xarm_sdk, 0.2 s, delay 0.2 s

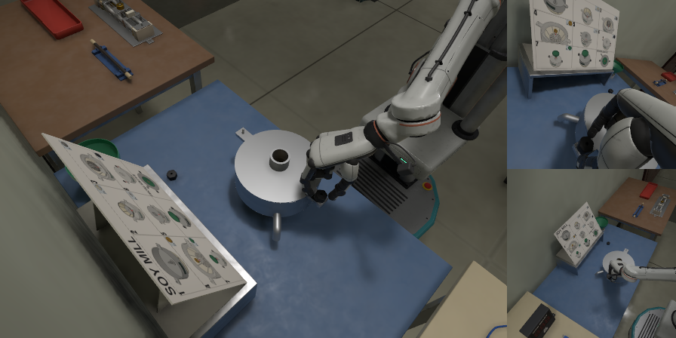R 612 71 162, 13 11 -99, 66 -75 0, 21, tips 22 37 177, 22 94 178, 10 64 88, -14 61 79, -32 59 72. Base. Camera 1032 284 888, -37 -42 -83, -78 62 4
arm.set_servo_cartesian([611.6, 70.7, 161.7, 179.9, -9.9, 41.7])
arm.set_gripper_position(130)
arm.move_thumb(21.8, 36.6, 176.6)
arm.move_index(21.9, 93.9, 177.9)
arm.move_middle(9.5, 63.8, 88.4)
arm.move_ring(-14.5, 61.2, 79.1)
arm.move_little(-32.4, 59.4, 72.1)
base.move(0.0, 0.0, 0.0)

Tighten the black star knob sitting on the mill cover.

arm.set_servo_cartesian([612.6, 72.2, 162.1, 180.0, -5.5, 40.9])
arm.set_gripper_position(123)
arm.move_thumb(21.9, 37.4, 176.6)
arm.move_index(21.4, 95.3, 177.9)
arm.move_middle(9.0, 61.0, 99.4)
arm.move_ring(-14.4, 58.0, 89.7)
arm.move_little(-29.8, 54.7, 81.3)
